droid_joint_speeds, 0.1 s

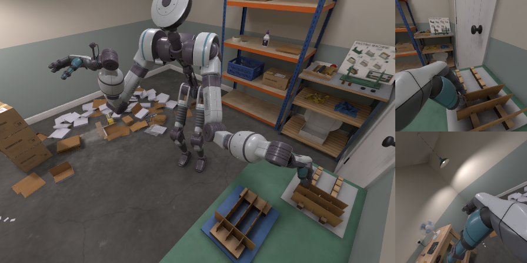R joints 62 27 -11 142 137 115 -77, 610 -406 443, 92 -33 -22, -33 -94 7, 119, tips 21 -14 152, 30 130 154, 6 130 155. L joints 67 13 47 85 -65 -96 98, 556 837 82, 19 46 -87, 93 -38 0, 0, tips 21 -46 153, 30 -66 155, 6 -67 154. Torso joints 435. Base. Camera 1141 563 793, -68 -29 -67, -37 93 -3

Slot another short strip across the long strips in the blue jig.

[0.00, 0.00, 0.00, 0.00, 0.00, 0.00, 0.00, 0.00, 0.000, 0.000, 0.000, 0.000, 0.000, 0.000, 0.000, 0.000, 0.000, 0.19, 0.08, -0.11, 0.11, -0.10, -0.19, -0.24, 1.00, 0.000, -0.027, -0.011, -0.005, 0.017, -0.006, 0.000, 0.009, -0.005, 0.000, 0.000, 0.000, 0.00]
